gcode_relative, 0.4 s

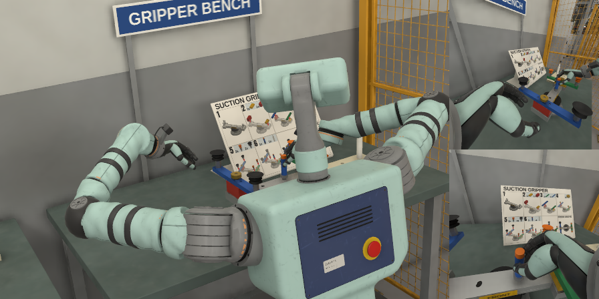R 567 -277 143, 34 57 -75, 87 -50 2, 11, tips 12 28 104, 18 52 105, 3 51 105. L 546 41 232, -37 -63 -68, -87 49 2, 42, tips 13 -12 104, 18 -66 105, 4 -67 105. Base. Camera -849 682 845, 83 -44 -36, -49 -87 -7

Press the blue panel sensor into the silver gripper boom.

T1 G91 G1 X-0.1 Y-0.7 Z-4.4 A0.0 B0.0 C0.0 S0.3
T2 G91 G1 X0.0 Y0.0 Z0.0 A0.0 B0.0 C0.0 S41.3
